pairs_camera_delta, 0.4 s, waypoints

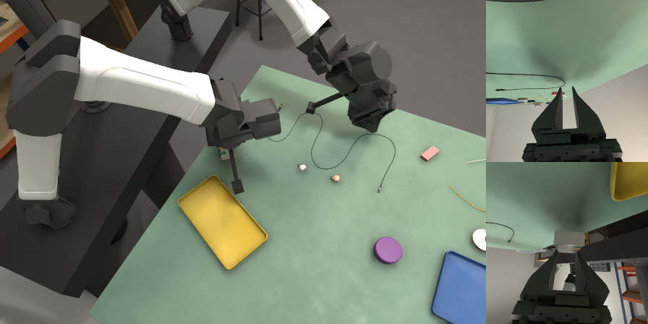R -45 -65 747, -13 -29 95, -99 14 -9, 33. L 313 -87 757, 77 48 43, 27 -84 46, 19. Camera 665, -9 -49 -87

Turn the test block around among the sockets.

R: position x=+0 y=-2 z=+0 rotation rx=+0.8 ry=+0.0 rz=-0.7 grip=-9 | L: position x=+0 y=+0 z=+1 rotation rx=-0.2 ry=+0.3 rz=-0.2 grip=-1
